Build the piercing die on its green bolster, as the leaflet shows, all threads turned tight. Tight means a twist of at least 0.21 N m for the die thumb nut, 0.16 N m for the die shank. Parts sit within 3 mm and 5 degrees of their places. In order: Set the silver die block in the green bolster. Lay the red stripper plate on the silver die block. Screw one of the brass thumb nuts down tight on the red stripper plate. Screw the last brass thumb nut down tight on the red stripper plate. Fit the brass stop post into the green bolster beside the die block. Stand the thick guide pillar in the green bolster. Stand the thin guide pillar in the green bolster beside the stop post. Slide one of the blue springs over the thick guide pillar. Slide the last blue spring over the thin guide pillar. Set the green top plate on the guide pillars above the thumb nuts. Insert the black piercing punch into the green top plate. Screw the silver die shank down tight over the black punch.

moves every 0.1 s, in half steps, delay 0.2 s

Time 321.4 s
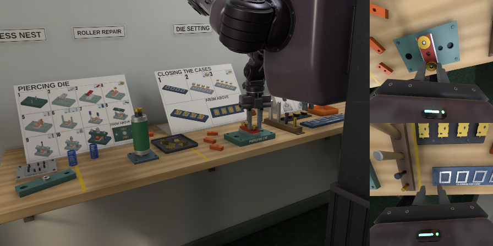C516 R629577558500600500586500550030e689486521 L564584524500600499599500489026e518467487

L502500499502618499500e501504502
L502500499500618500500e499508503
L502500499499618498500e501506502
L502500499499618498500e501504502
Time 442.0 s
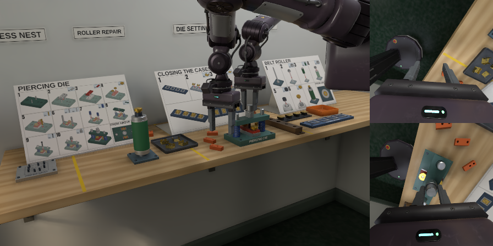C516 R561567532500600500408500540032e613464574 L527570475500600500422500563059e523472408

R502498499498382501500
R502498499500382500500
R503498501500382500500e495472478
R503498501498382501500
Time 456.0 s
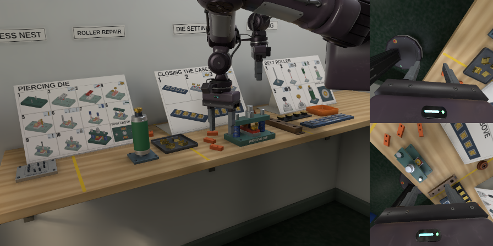C516 R574540551501600500513500599070e640451579 L527570475500600500422500563059e523472408

hold
hold
hold
hold
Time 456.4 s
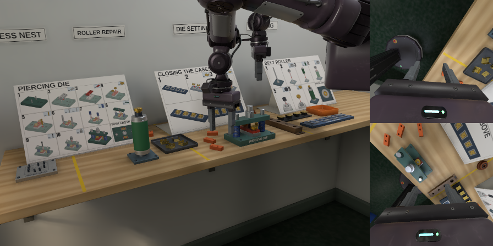C516 R574540551501600500513500599070e640451579 L528570475500600500422500563059e523472408

hold
hold
hold
hold
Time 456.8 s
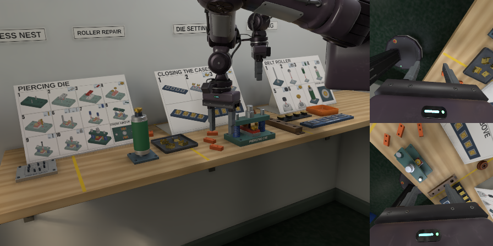C516 R574541551501600500513500599070e640451579 L527570475500600500422500563059e523472408

done
